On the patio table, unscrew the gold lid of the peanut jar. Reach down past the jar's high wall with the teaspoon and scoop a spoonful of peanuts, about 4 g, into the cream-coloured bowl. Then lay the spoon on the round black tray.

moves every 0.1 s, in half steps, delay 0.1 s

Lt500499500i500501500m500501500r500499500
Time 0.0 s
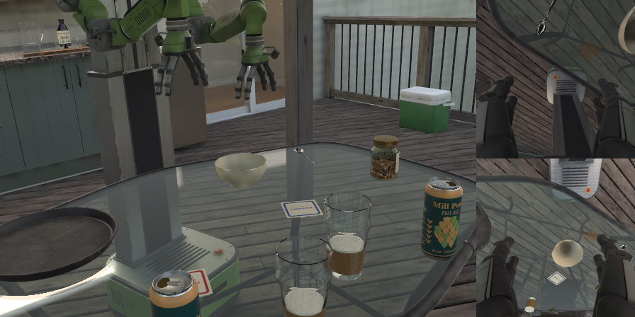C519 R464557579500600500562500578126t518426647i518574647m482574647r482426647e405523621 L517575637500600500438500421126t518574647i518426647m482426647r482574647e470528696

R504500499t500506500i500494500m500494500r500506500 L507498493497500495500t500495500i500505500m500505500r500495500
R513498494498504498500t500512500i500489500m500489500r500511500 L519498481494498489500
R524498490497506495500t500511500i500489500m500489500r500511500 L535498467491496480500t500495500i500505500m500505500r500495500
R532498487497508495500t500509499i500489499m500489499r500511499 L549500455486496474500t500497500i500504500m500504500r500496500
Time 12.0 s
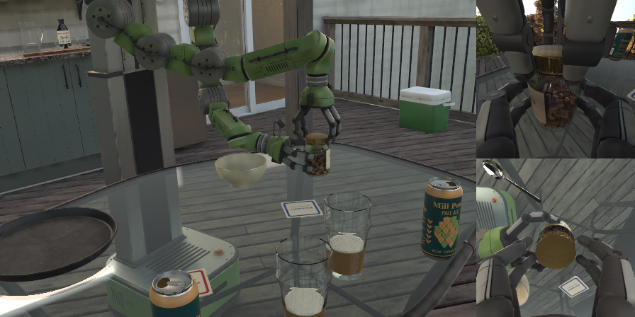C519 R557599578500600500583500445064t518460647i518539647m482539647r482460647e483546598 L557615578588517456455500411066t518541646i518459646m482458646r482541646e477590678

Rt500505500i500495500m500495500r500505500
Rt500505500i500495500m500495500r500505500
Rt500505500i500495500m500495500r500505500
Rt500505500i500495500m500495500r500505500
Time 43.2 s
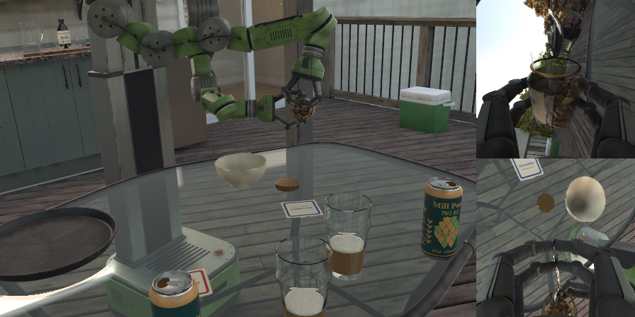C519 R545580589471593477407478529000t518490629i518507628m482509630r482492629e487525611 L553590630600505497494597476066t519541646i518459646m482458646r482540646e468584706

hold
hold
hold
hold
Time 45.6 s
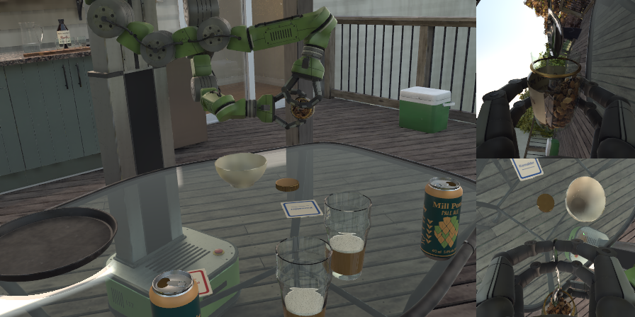C519 R545580589471593477407478529000t518490629i518507628m482509630r482492629e487525611 L553590630600505497494597476066t519541646i518459646m482458646r482540646e468584706

hold
hold
hold
hold
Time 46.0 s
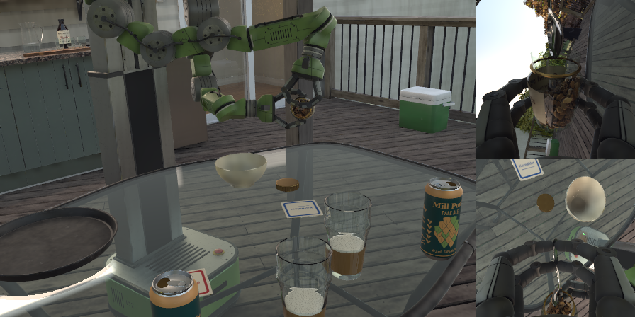C519 R545580589471593477407478529000t518490629i518507628m482509630r482492629e487525611 L553590630600505497494597476066t519541646i518459646m482458646r482540646e468584706

hold
hold
hold
hold
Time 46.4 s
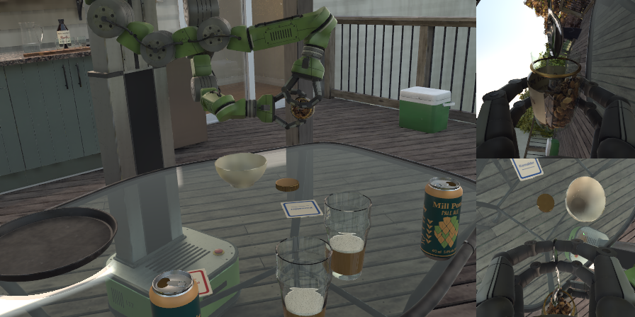C519 R545580589471593477407478529000t518490629i518507628m482509630r482492629e487525611 L553590630600505497494597476066t519541646i518459646m482458646r482540646e468584706

hold
hold
hold
hold
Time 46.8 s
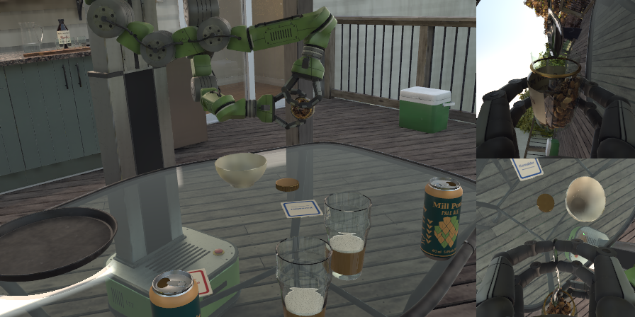C519 R545580589471593477407478529000t518490629i518507628m482509630r482492629e487525611 L553590630600505497494597476066t519541646i518459646m482458646r482540646e468584706

hold
hold
hold
hold
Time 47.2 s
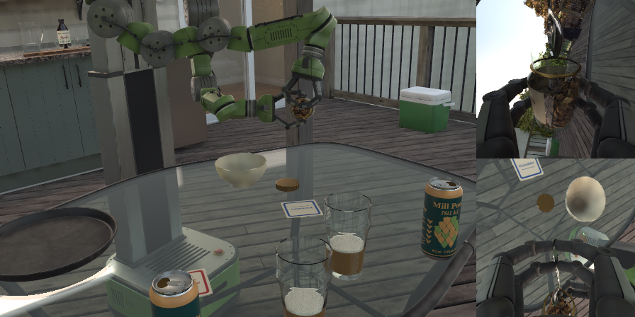C519 R545580589471593477407478529000t518490629i518507628m482509630r482492629e487525611 L553590630600505497494597476066t519541646i518459646m482458646r482540646e468584706

hold
hold
hold
hold
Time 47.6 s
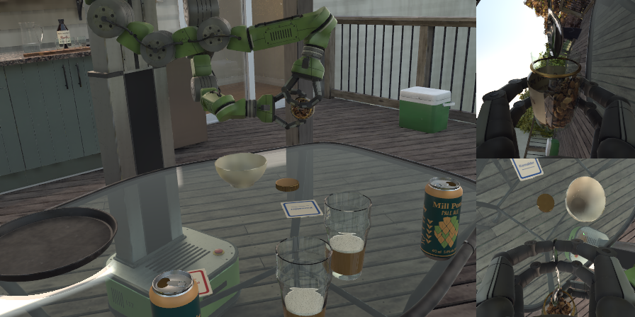C519 R545580589471593477407478529000t518490629i518507628m482509630r482492629e487525611 L553590630600505497494597476066t519541646i518459646m482458646r482540646e468584706

hold
hold
hold
hold
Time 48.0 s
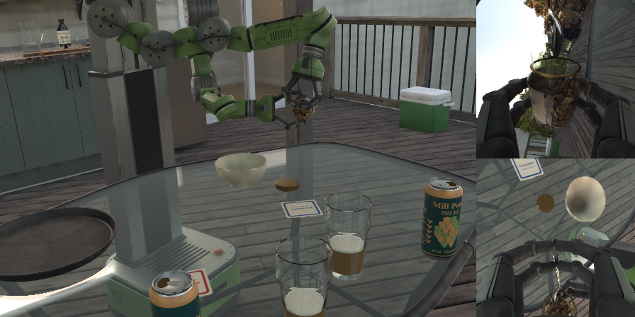C519 R545580589471593477407478529000t518490629i518507628m482509630r482492629e487525611 L553590630600505497494597476066t519541646i518459646m482458646r482540646e468584706

hold
R491494478
R488492460502498498500
R483506455506496499500
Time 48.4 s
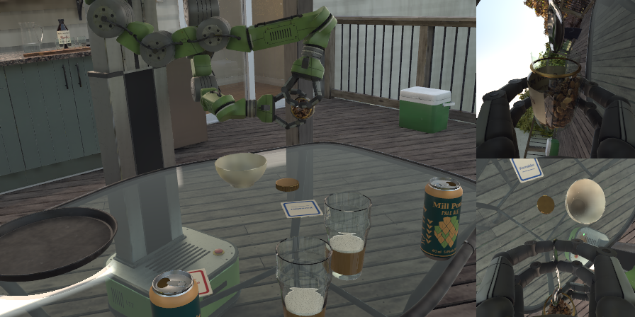C519 R544579585471593477407478528000t518490629i518507628m482509630r482492629e486525608 L553590630600505497494597476066t519541646i518459646m482458646r482540646e468584706

R479530462509496497500
R479564481513494496500
R480590501517490497500
R480600511519490497500
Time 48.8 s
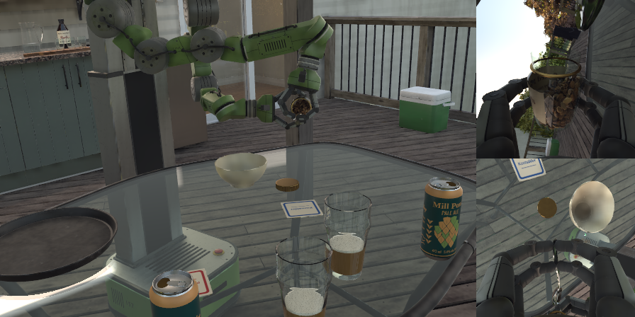C519 R541592581474595485405477521000t518490629i518507628m482509630r482492629e481537604 L553590630600505497494597476066t519541646i518459646m482458646r482540646e468584706

R484596514519490497500
R486592514517490497500
R489586517517492497500
R492574515515494496500
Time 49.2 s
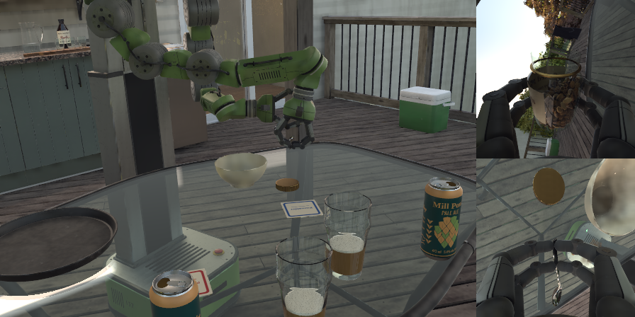C519 R538613584476597496403476511000t518490629i518507628m482509630r482492629e478550603 L553590630600505497494597476066t519541646i518459646m482458646r482540646e468584706

R492560513511494496500
R495542507507496497500
R495526503
R498518502502500498500
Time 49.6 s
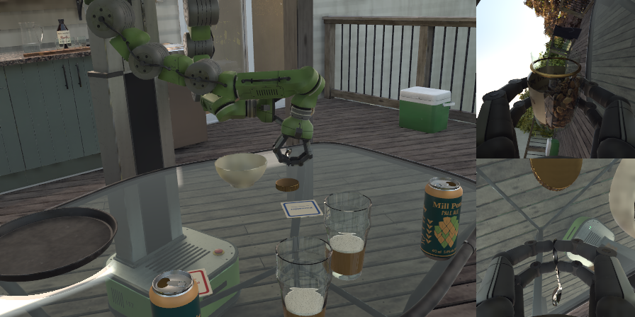C519 R538623586477597501403477507000t518490629i518507628m482509630r482492629e477555603 L553590630600505497494597476066t519541646i518459646m482458646r482540646e468584706

R498518502
Rt500498501i500503501m500500499r500499500
Rt500494501i500508502m500505500r500493501
R496498499t500491501i500512502m500509500r500489501
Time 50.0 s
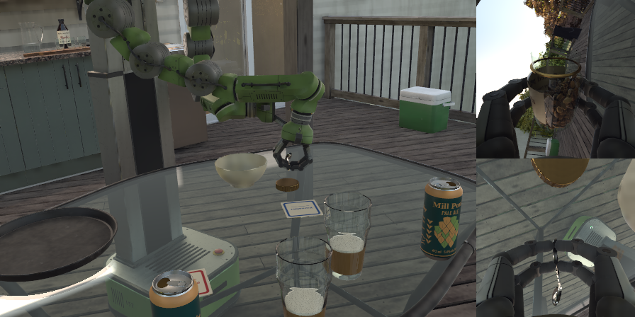C519 R538626587478597501403477507005t518488630i518509629m482510630r482491629e477556602 L553590630600505497494597476066t519541646i518459646m482458646r482540646e468584706

Rt500493501r500490501
Rr500494501
hold
hold
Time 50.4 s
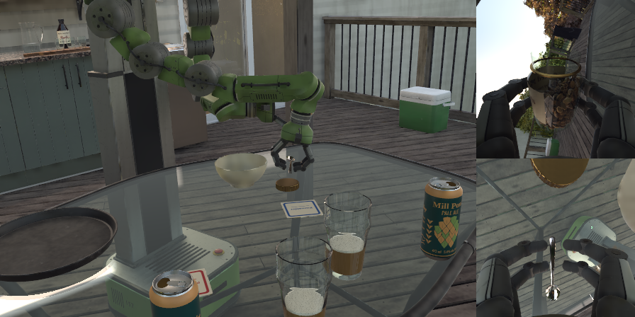C519 R538626586478597501403478507021t518481631i518519630m482518630r482481630e477556602 L553590630600505497494597476066t519541646i518459646m482458646r482540646e468584706

Rm500501500
R498492500503500492500
R496484499504500484500
R494478499505500479500
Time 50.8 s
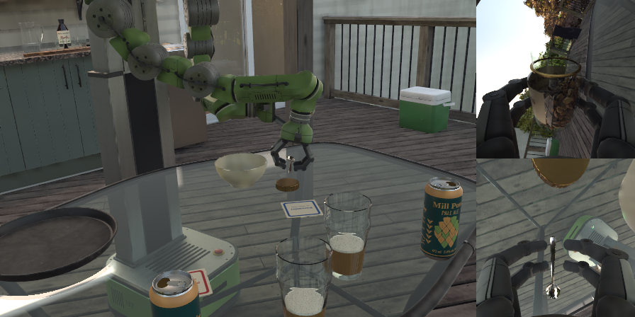C519 R538624586483598503402483507022t518481631i518519630m482519630r482481631e473559602 L554590630600505497494597476066t519541646i518459646m482458646r482540646e468584706

R494474501508502475500
R494478499508502477500
R496484499507500483500
R498492500503500490500
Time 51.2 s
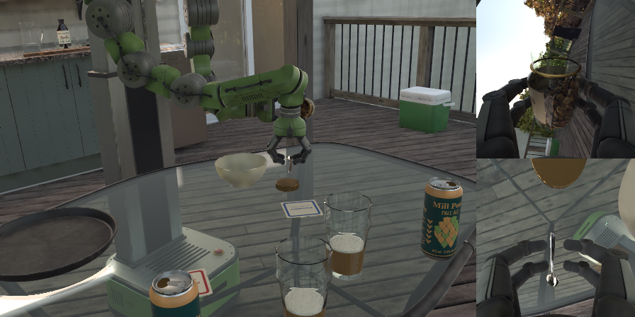C519 R537620586499600508400499507022t518481631i518519630m482519630r482481631e464566602 L553590630600505497495597476066t519541646i518459646m482458646r482540646e468584706

R498496500
hold
hold
R502508502499504504500
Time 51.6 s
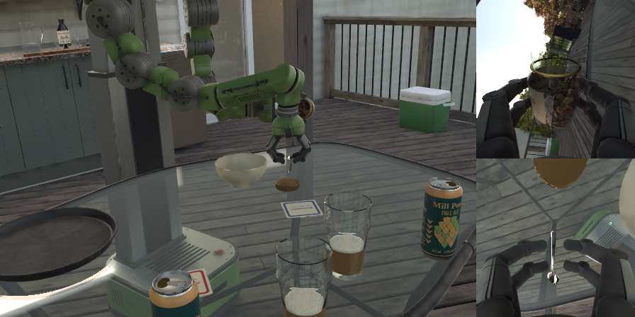C519 R538620586501600508400500507022t518481631i518519630m482519630r482481631e463566602 L553590630600505497494597476066t519541646i518459646m482458646r482540646e468584706

R504520503499506508500
R504524503498508510500
R503522505499508508500
R501518504499504504500
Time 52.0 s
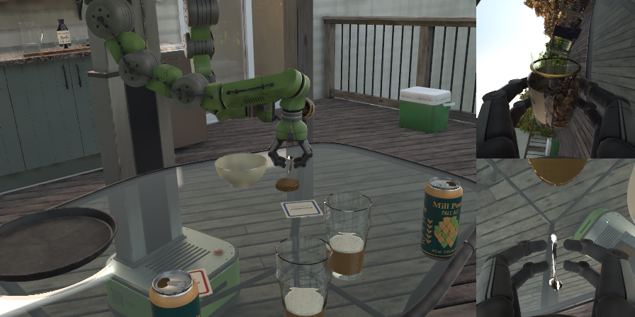C519 R539625587495600508401494513022t518481631i518519630m482519630r482481631e467565602 L553590630600505497494597476066t519541646i518459646m482458646r482540646e468584706

R498516502
R496516499
R498514500
R498514500
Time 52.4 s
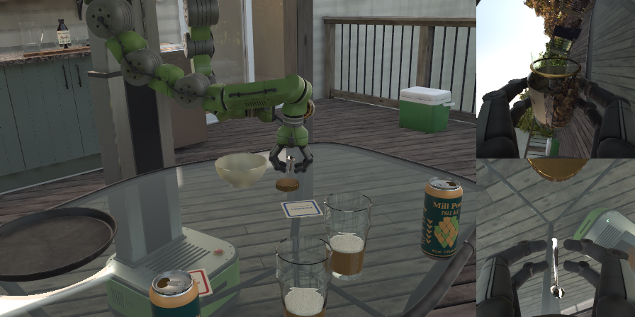C519 R539628587494600508401493513021t518482630i518519630m482519630r482481631e468565602 L553590630600505497495597476066t519541646i518459646m482458646r482540646e468584706

R496516501
R494516501t500498502
R494514501t500502502i500496500m500495500r500505500
Ri500496501
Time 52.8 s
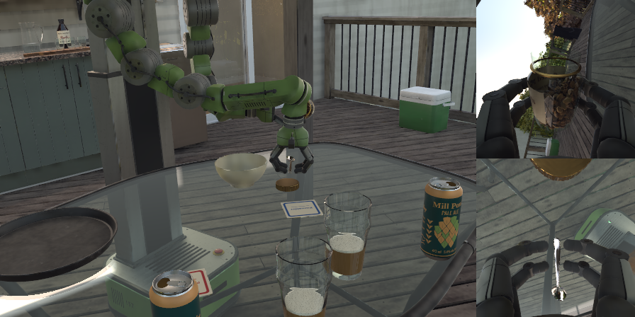C519 R539629587495600507401494513019t518484628i518518630m482518630r482482630e468565602 L553590630600505497495597476066t519541646i518459646m482458646r482540646e468584706

Rm500495500
Rt500501503i500496501m500495500r500504501
Rt500501503m500495500r500504501
Ri500496501m500495500r500504500
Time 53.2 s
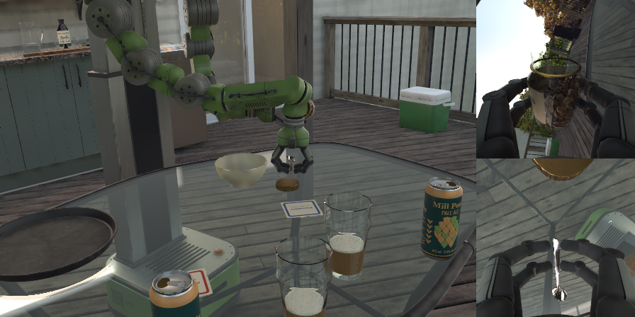C519 R540629587495600507401494513010t518487628i518513629m482512631r482488630e468565602 L553590630600505497495597476066t519541646i518459646m482458646r482540646e468584706

Rt500501502i500496501m500495500r500505500
Rt500502502m500498500r500505500
Ri500496501m500500499r500499500
Rt500498502i500500501m500498499r500501500
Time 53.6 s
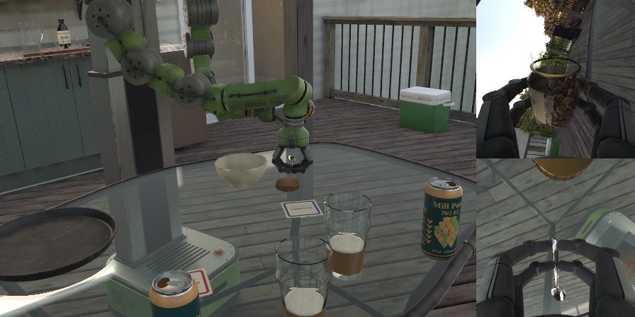C519 R540628587495600507401494513005t518489629i518510630m482511631r482491631e468565602 L553590630600505497495597476066t519541646i518459646m482458646r482540646e468584706

Rt500499501i500497499m500494497r500504498
Rm500493497r500506497
R492510501t500500501m500495498
R492500501r500505498
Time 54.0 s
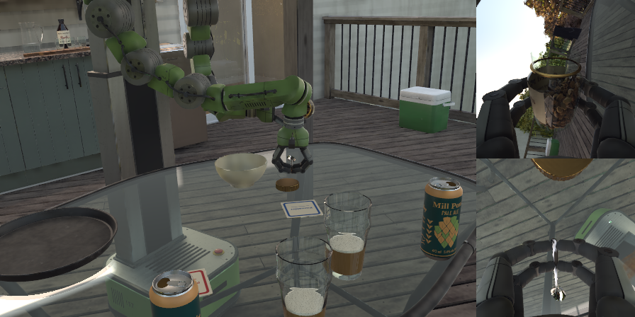C519 R539629587495600507401494513005t518488628i518509629m482509630r482491630e468565602 L553590630600505497495597476066t519541646i518459646m482458646r482540646e468584706

R492492501
R494484501
R496474501t500502499
R498462500
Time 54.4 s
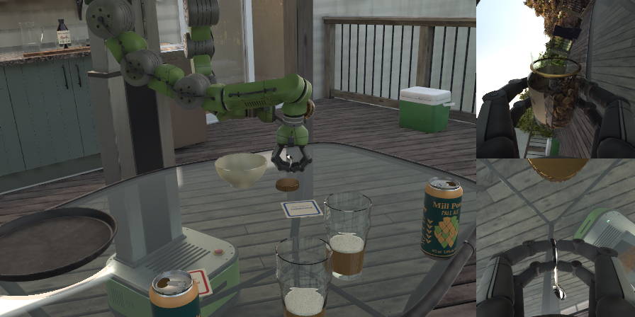C519 R539626587494600508401493513004t518488629i518508629m482509631r482491631e467565602 L553590630600505497494597476066t519541646i518459646m482458646r482540646e468584706

R498456500
R498452500
R498462502
hold
